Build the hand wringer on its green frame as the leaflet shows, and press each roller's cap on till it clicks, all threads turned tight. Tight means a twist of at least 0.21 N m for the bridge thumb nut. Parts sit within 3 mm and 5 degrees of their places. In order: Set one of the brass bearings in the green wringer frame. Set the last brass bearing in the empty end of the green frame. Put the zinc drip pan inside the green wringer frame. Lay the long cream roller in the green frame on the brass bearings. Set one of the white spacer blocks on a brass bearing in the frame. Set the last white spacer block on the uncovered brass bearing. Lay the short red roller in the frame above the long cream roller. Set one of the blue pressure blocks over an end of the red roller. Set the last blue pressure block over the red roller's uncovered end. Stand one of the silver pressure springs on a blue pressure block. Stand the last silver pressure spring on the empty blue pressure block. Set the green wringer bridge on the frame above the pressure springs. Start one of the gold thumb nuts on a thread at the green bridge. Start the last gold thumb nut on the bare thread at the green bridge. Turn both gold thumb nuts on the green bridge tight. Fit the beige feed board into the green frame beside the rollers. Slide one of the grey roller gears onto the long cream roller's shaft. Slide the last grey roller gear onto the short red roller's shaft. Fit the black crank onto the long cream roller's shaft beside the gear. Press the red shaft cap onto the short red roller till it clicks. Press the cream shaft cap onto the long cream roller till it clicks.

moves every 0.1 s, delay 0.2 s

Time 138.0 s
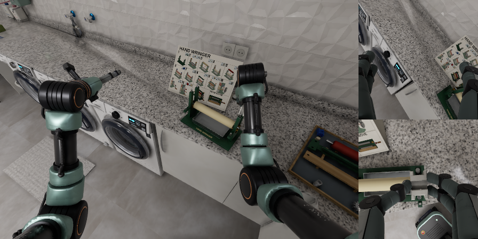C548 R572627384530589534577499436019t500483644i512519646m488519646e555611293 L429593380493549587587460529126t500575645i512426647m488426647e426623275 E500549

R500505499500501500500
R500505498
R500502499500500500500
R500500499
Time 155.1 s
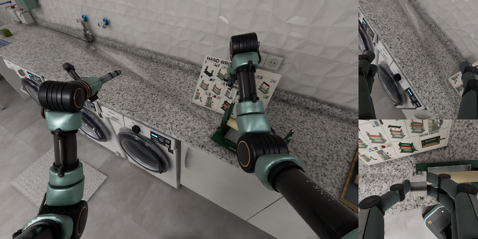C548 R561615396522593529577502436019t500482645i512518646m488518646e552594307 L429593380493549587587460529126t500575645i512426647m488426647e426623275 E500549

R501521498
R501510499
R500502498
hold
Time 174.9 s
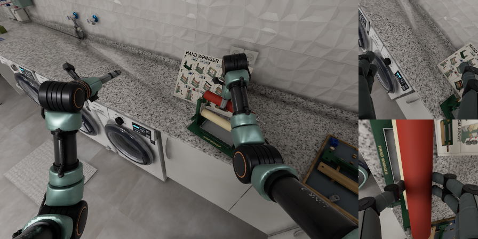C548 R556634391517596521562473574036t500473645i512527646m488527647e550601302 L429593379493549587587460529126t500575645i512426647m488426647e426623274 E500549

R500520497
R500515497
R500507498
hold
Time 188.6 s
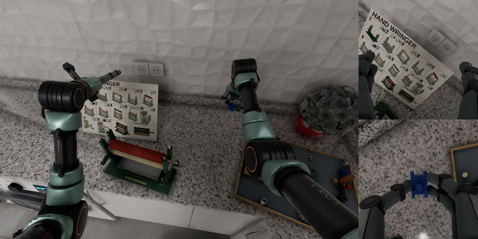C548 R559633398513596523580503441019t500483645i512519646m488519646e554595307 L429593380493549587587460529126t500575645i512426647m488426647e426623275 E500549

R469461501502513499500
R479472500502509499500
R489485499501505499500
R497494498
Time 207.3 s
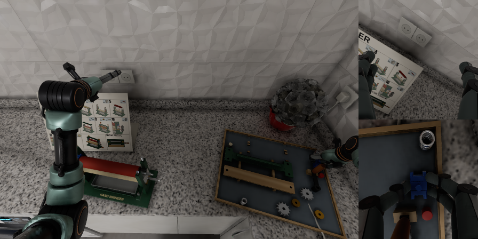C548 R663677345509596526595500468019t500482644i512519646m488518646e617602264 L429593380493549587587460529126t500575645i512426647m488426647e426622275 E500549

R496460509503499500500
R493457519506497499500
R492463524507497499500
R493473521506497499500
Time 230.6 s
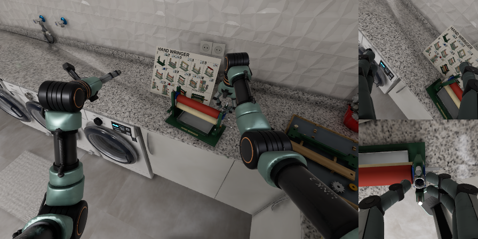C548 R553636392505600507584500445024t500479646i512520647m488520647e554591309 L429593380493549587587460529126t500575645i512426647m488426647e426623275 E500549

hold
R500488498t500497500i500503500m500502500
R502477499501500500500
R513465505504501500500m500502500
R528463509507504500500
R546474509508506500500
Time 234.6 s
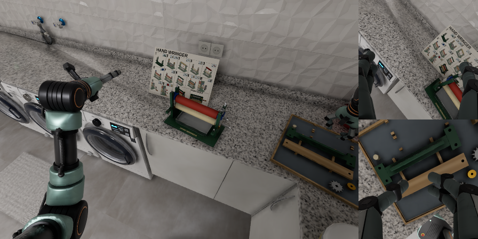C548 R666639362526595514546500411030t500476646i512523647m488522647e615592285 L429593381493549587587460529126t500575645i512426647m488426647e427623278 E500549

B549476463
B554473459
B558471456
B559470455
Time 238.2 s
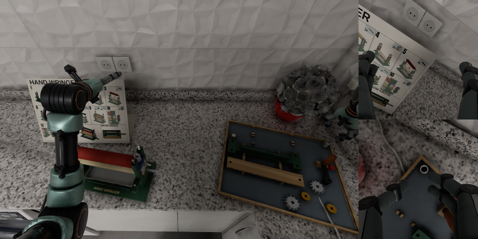C548 R665642361526596514546500411030t500476646i512523647m488522647e614593282 L429595380493549587587460529126t500575645i512426647m488426647e426623274 E500549

hold
R499498499
hold
hold
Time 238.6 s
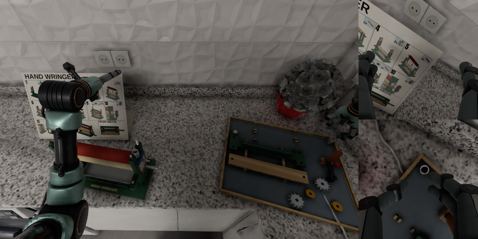C548 R665640361526596514546500411030t500476646i512523647m488522647e614592282 L429593380493549587587460529126t500575645i512426647m488426647e426622275 E500549

R503508498
R508517497500501500500
R511524497
R511525498500501500500 L499499499
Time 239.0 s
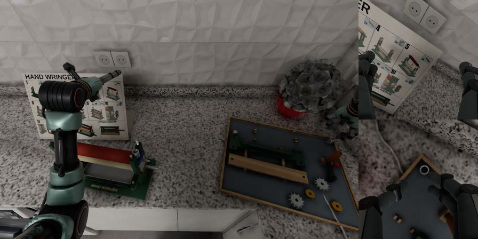C548 R667642361526596513546500411030t500476646i512523647m488522647e614592283 L429593380493549587587460529126t500575645i512426647m488426647e426623275 E500549

R508522500
R504517501
R501509500
hold
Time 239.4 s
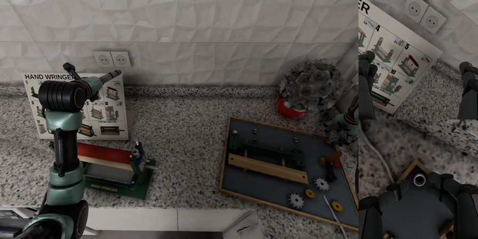C548 R671654361525596513545500411030t500476646i512523647m488522647e611590288 L429593380493549587587460529126t500575645i512426647m488426647e426623275 E500549

hold
hold
hold
hold
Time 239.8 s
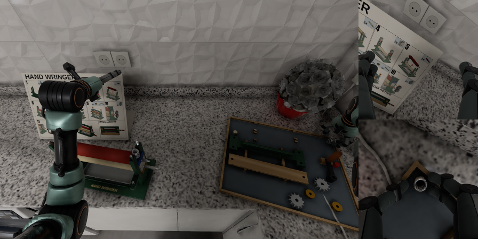C548 R671654361526596513545500411030t500476646i512523647m488522647e611589288 L429593380493549587587460529126t500575645i512426647m488426647e426623275 E500549

R499499499
R500498499
hold
hold
hold
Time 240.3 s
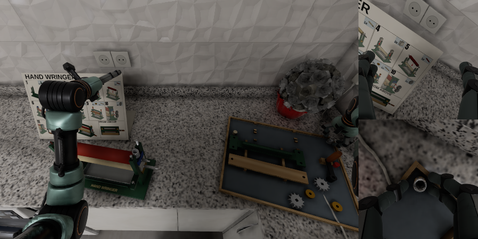C548 R672654361526596513545500411030t500476646i512523647m488522647e611589288 L429593380493549587587460529126t500575645i512426647m488426647e426623275 E500549

Rt500505500i500495500m500495500
hold
Rt500505500i500495500m500495500
Rt500505500i500495500m500495500
Rt500505500i500495500m500495500
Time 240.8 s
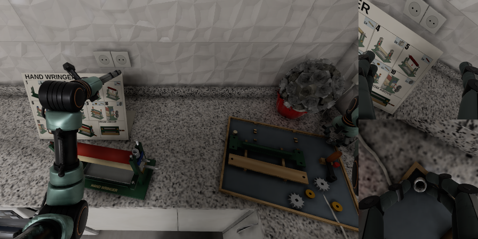C548 R672654361526596513545500411021t500481646i512519647m488518647e611589288 L429593380493549587587460529126t500575645i512426647m488426647e426623275 E500549

Rt500505500i500495500m500495500
Rt500505500i500495500m500495500
Rt500502499i500499499m500498499
Rt500505498i500497499m500496498
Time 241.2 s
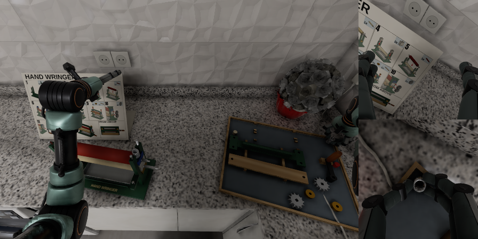C548 R672654361526596513545500411012t500485646i512514647m488515647e611589288 L429593380493549587587460529126t500575645i512426647m488426647e426623275 E500549

Rt500509496i500495498m500493497
Rt500510496i500494498m500492497
hold
R498493498t500506498i500496499m500493498
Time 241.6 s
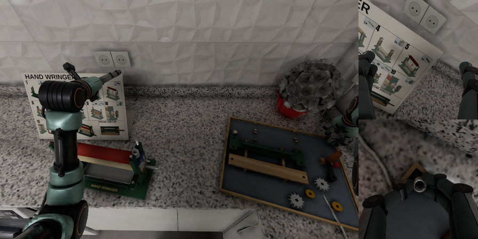C548 R672654361526596513545500411011t500486645i512513646m488514647e611589288 L429593380493549587587460529126t500575645i512426647m488426647e426623275 E500549

R498484498
R498473499
R497462499
R488456500500498502500
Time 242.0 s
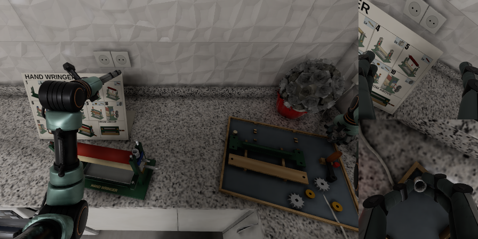C548 R671649361526596513545500411011t500486646i512513646m488514647e612589287 L429593380493549587587460529126t500575645i512426647m488426647e426623275 E500549

R475453502499496506500
R463455505499495508500t500508497i500495498
R458456506500494508500t500509497i500494498m500492497
R457458507501494507500t500510496m500491497
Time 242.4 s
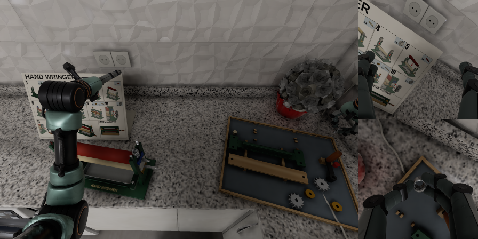C548 R660629363518597514550503413011t500486645i512513646m488514647e614588285 L429593380493549587587460529126t500575645i512426647m488426647e426623275 E500549

R457458508502495506500
R456461513503496504500t500509496
R454466519504497502500
R452475525504497500500t500507497i500495498m500492497
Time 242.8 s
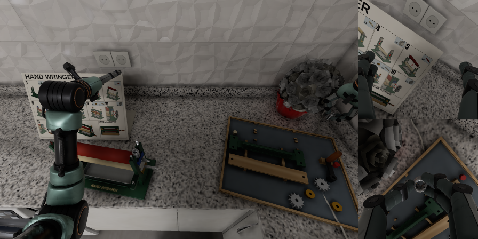C548 R643613368510598518555509417010t500486645i512513646m488514647e613587288 L429593380493549587587460529126t500575645i512426647m488426647e426623275 E500549

R450484530504497499500t500506497i500496498m500493497
R449494531t500506498
R447503528501499499500
R446509523499500498500m500494498
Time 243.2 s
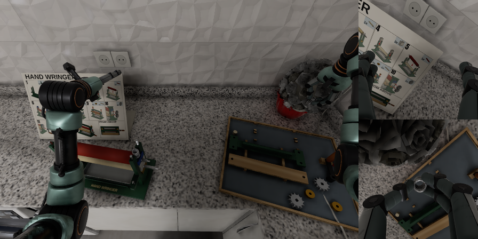C548 R622608381510597522558512419011t500486645i512513646m488514647e601588298 L429593380493549587587460529126t500575645i512426647m488426647e426623275 E500549

R443512520497500497500
R444512515497501497500
R442513512497501497500
R442512511497501497500
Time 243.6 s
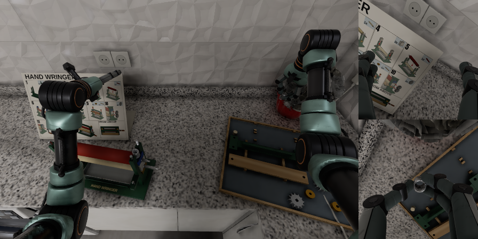C548 R599613389514597519558507419011t500486646i512513646m488514647e583590306 L429593380493549587587460529126t500575645i512426647m488426647e426623275 E500549

R441511510498500496500
R441511509499500496500
R442511507500500496500
R450509505501500496500
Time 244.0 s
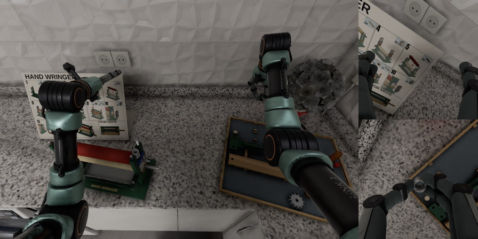C548 R575618393520597516558501418011t500486646i512513646m488514647e564590309 L429593380493549587587460529126t500575645i512426647m488426647e426623275 E500549

R465506503501500497500
R479503501
R492501499
hold
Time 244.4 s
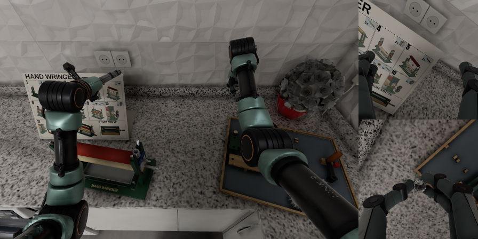C548 R562621395524596516558500418011t500486646i512513646m488514647e553590310 L429593380493549587587460529126t500575645i512426647m488426647e427623275 E500549

R501499499
R501498499500500500500
hold
R500497498 L500497499
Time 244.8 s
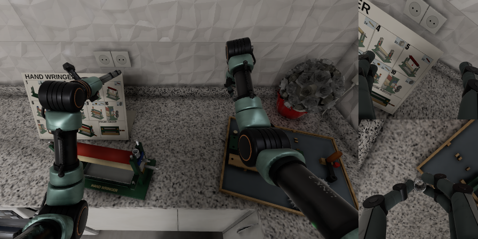C548 R562621395523596516558500418011t500486646i512513646m488514647e552590310 L429593380493549587587460529126t500575645i512426647m488426647e426623275 E500549

R500492498e500491501 L500491499e501492501
R500483499e500482501 L500483499e501484501
R501476499e500476502 L500476498e500478502
R501473498t500507497i500497499e500475502 L501473498e501477504
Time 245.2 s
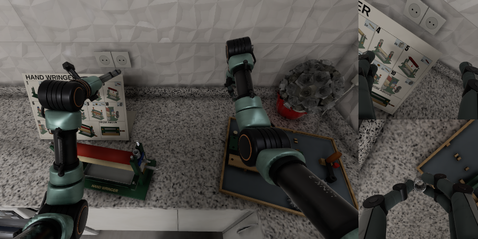C548 R562620395523596516558500418011t500486646i512513646m488514647e552591309 L429593380493549587587460529126t500575645i512426647m488426647e426623275 E500549

R501473498e500475502 L501474498e501477504
R500476498e500476502 L500477499e501478502
R500479498e500477501 L500478499e501479501
R500478499e500476501 L500477499e501478501
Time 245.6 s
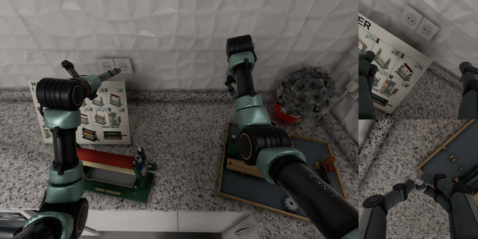C548 R562619395523596516558500418011t500486645i512513646m488514647e553589310 L429591380493549587587460529126t500575645i512426647m488426647e426622276 E500549

R500478499e500476501 L500478498e501479500
R500479498e500477501 L500479498e501479500
R500482498e500478500 L501482499e501480498
R501490498e500484500 L501490499e502486496
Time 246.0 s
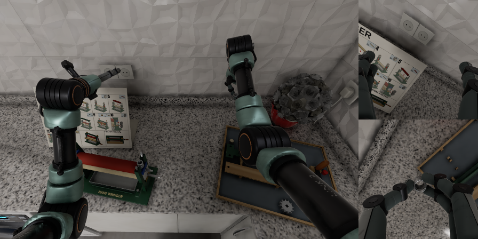C548 R562619395523596516558500418011t500486645i512513646m488514647e552589310 L429591380493549587587460529126t500575645i512426647m488426647e426622276 E500549

hold
hold
hold
hold
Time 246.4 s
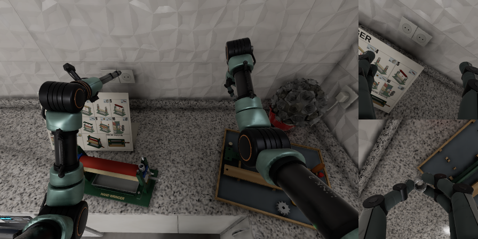C548 R562621395523596516558500418011t500486645i512513646m488514647e553590310 L429594380493549587587460529126t500575645i512426647m488426647e426623275 E500549

hold
B500503500
R500498498 L500498498 B500508500
B500510500
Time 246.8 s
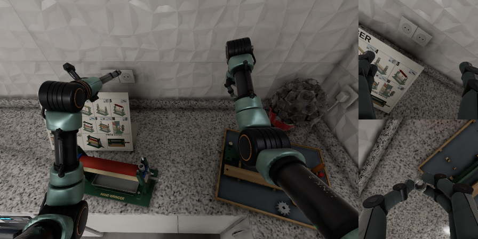C548 R562621395523596516558500418011t500486645i512513646m488514647e552590309 L429593380493549587587460529126t500575645i512426647m488426647e426623275 E500549

B500507501
B498505507
B493507518
B487511530
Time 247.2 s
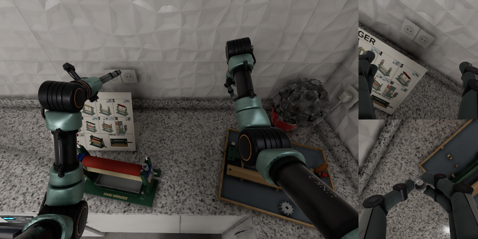C548 R562621395524596516558500418011t500486645i512513646m488514647e553590309 L429593380493549587587460529126t500575645i512426647m488426647e427623274 E500549

B482515541
B478519552
Rm500493497 B474523561
B470526570
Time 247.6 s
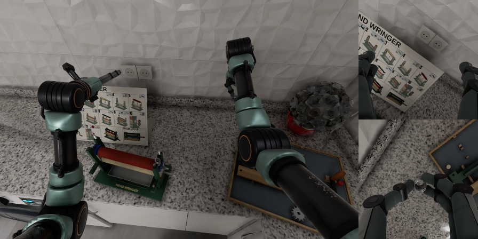C548 R561621394523596516558500418011t500486645i512513646m488514647e551590309 L428593379493549587587460529126t500575645i512426647m488426647e425623274 E500549

B468528575
B467528578
B466529580
B465529582
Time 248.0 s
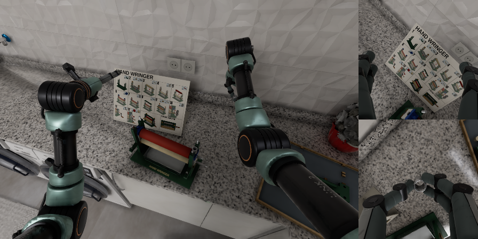C548 R562621395524596516558500418011t500486645i512513646m488514646e553590309 L429593379493549587587460529126t500575645i512426647m488426647e427623274 E500549

B467528578
B467528577
B470525570
B474523563
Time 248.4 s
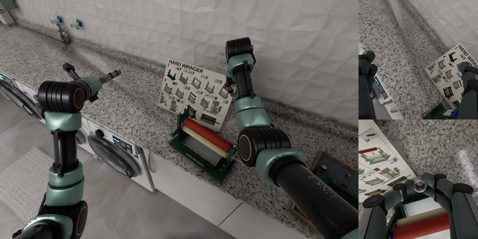C548 R562621395524596516558500418011t500486645i512513646m488514646e553590309 L429593379493549587587460529126t500575645i512426647m488426647e427623275 E500549

B477520556
B482516544
B487512532
B492508522
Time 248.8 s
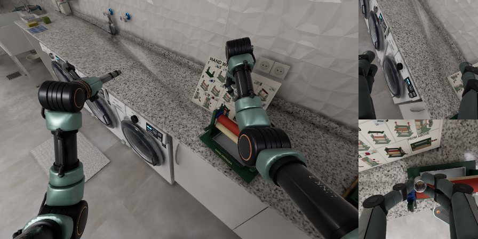C548 R562621395524596516558500418011t500486645i512513646m488514646e554590310 L429593380494549587587460529126t500575645i512426647m488426647e428623276 E500549

B496503509
hold
hold
hold
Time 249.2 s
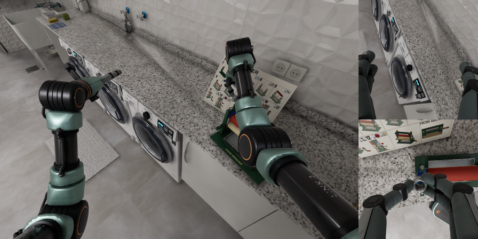C548 R562621395524596516558500418011t500486645i512513646m488514646e553589310 L429593380493549587587460529126t500575645i512426647m488426647e427623275 E500549

hold
hold
R498505494
R498513492500499500500
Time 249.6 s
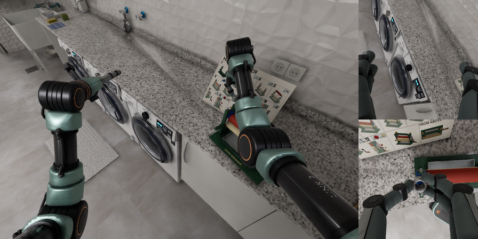C548 R562621395523596516558500418011t500486645i512513646m488514646e552590309 L429593380493549587587460529126t500575645i512426647m488426647e426623275 E500549

R499519494
R501519498
R501513498
hold
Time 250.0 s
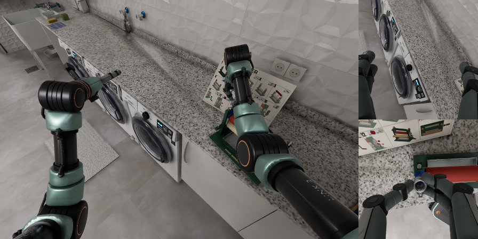C548 R561628393523596516558500419011t500486645i512513646m488514646e552594307 L429593380493549587587460529126t500575645i512426647m488426647e426623275 E500549

hold
hold
hold
R501499499
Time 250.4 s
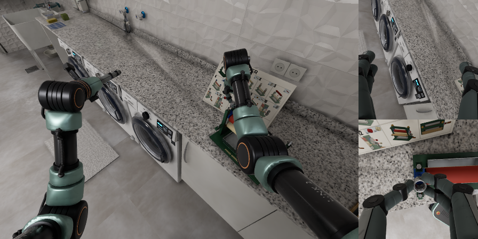C548 R561629393523596516558500419011t500486645i512513646m488514646e552594307 L429593380493549587587460529126t500575645i512426647m488426647e426623275 E500549

R502500499
hold
R501499498
hold
hold
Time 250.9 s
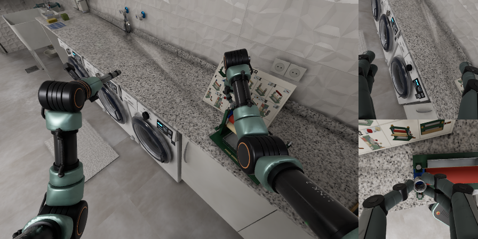C548 R562629393523596516558500419011t500486645i512513646m488514646e552594307 L429593380493549587587460529126t500575645i512426647m488426647e426623275 E500549

R500500498
R501502499499500501500
R501504499498500502500
R502504499498501502500
R502505499
R501505499
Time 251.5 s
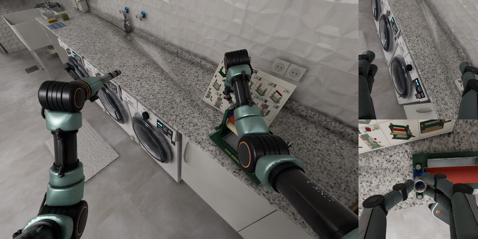C548 R562631393521597514558499418011t500486645i512513646m488514646e553593307 L429593380493549587587460529126t500575645i512426647m488426647e426623275 E500549

R500505499
R500504499
R500504498
R501505498i500498500
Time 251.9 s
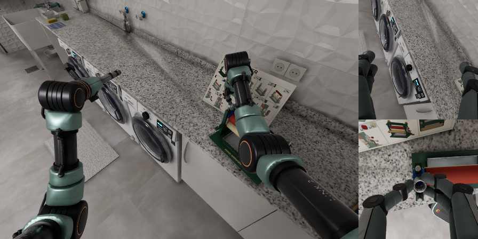C548 R562634394521597514558499418011t500486645i512513646m488514646e554594307 L429593380493549587587460529126t500575645i512426647m488426647e426623275 E500549

R501505498
R501505499
R500504499
hold
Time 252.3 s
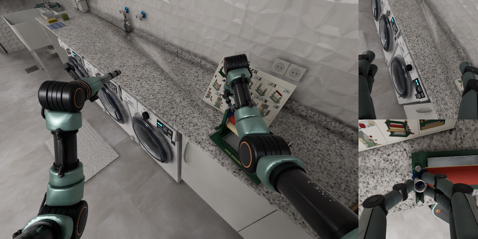C548 R562636394521597514558499418011t500486645i512514647m488514646e554594307 L429593380493549587587460529126t500575645i512426647m488426647e426623275 E500549

R500500498i500496499m500492497
hold
hold
hold
hold
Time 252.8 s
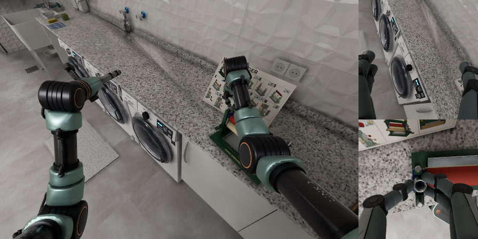C548 R562637394521597514558499418011t500486645i512514647m488514646e554595307 L429593380493549587587460529126t500575645i512426647m488426647e426623275 E500549

Rt500503499i500498499m500497499
Rt500499500i500501500m500501500
Rt500498500i500502500m500502500
Rt500497500i500503500m500503500
Rt500496500i500504500m500504500
Rt500495500i500505500m500505500
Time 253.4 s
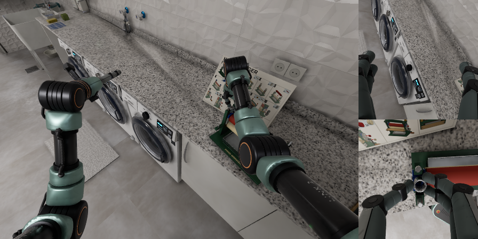C548 R562637394521597514558499418014t500484645i512515647m488516647e554595307 L429593380493549587587460529126t500575645i512426647m488426647e426623275 E500549

Rm500503500
hold
hold
hold
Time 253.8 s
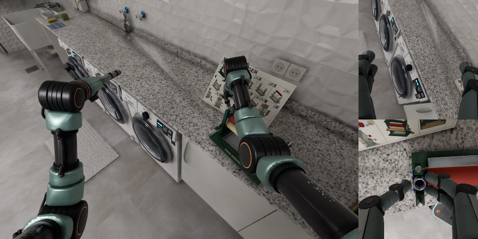C548 R562637394521597514558499418024t500479645i512520647m488520647e554595307 L429593380493549587587460529126t500575645i512426647m488426647e426623275 E500549

hold
R500489498t500494500i500506500m500505500
R502478498500499500500t500488500i500512500m500512500
R510467497500495500500m500511500
R522463495499491499500
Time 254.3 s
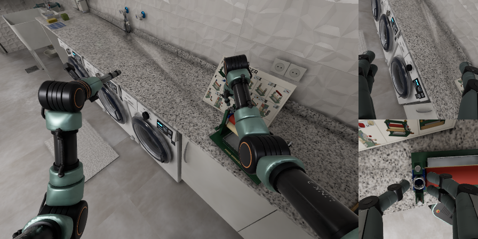C548 R562631393521597514559499419038t500472646i512527647m488527647e554594307 L429593380493549587587460529126t500575645i512426647m488426647e426623275 E500549

R537473491497486497500
R548492487495483497500
R549512483492480497500
R546522481491478498500
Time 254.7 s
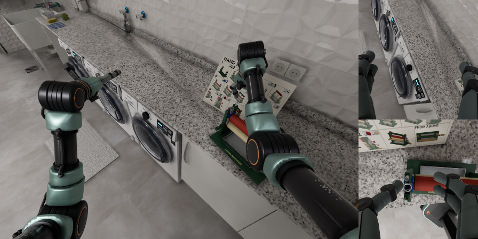C548 R578624390522597514574493433048t500467645i512532647m488532647e562594307 L429593380493549587587460529126t500575645i512426647m488426647e426623275 E500549

R543528478491476500500
R541528478492476501500
R540527476492475501500
R539526474492474502500
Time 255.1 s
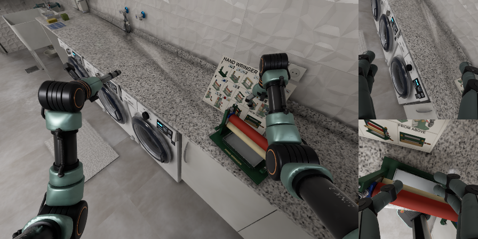C548 R594634382519598509590486459048t500467645i512532647m488532647e575600301 L429593380493549587587460529126t500575645i512426647m488426647e426623275 E500549

R539525473493473502500
R540525472494471502500
R539524471494470503500
R539523470495469503500
